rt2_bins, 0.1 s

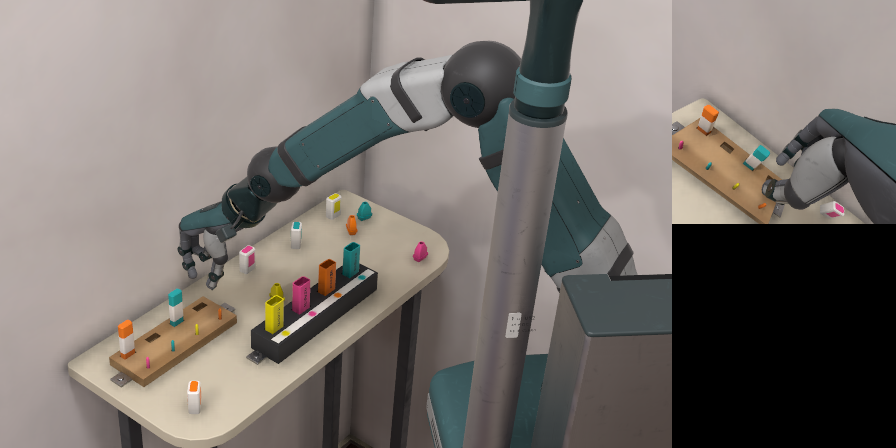R 398 497 112, -8 7 -99, 70 72 0, 12, tips 15 27 124, 15 66 126, 7 44 74. Base. Camera -905 455 1083, 82 -10 -56, -10 -99 3

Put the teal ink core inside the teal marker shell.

0 130 135 125 128 128 128 223 128 128 128 128 128 128 128 128 128 128 128 128
